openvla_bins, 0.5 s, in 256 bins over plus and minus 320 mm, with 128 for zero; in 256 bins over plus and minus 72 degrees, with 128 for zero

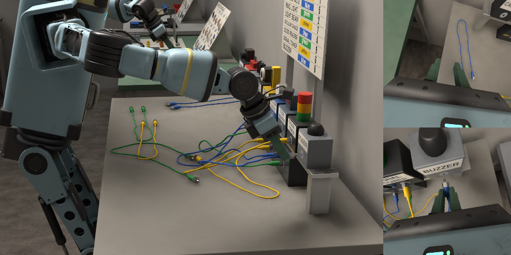R 221 62 1342, 52 79 32, 10 32 -94, 13. L -71 -310 2227, 56 76 33, 10 33 -94, 33. Base. Camera 649, 0 -94 -33

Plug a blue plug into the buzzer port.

132 127 127 128 128 128 1 128 128 128 128 128 128 76 128 128 128
